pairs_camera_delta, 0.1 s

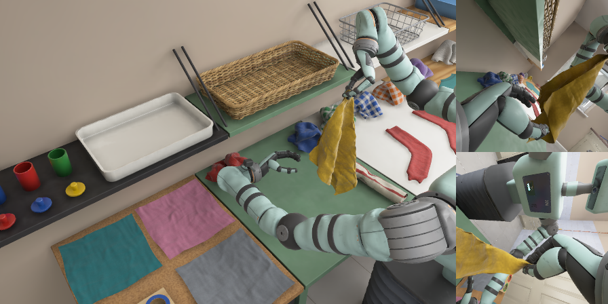R 323 -152 1067, -58 74 35, 32 60 -73, 0, tips 10 32 104, 16 40 105, 2 38 105. L 206 36 1222, 96 14 -24, -28 63 -72, 45, tips 13 -11 104, 18 -68 105, 4 -69 105. Base. Camera 1028, -4 -76 -65

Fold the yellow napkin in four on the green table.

R: position x=+0 y=+0 z=+0 grip=+1 thumb thumb_x=+4 thumb_y=+15 thumb_z=-6 index index_x=+0 index_y=-8 index_z=-3 middle middle_x=+1 middle_y=-4 middle_z=-2 | L: position x=+3 y=-2 z=+1 rotation rx=+0.0 ry=+0.4 rz=+0.3 grip=-5 thumb thumb_x=+0 thumb_y=-3 thumb_z=+0 index index_x=+0 index_y=+1 index_z=+0 middle middle_x=+0 middle_y=+1 middle_z=+0 | base forward=+0 left=+0 turn_left=+0.0
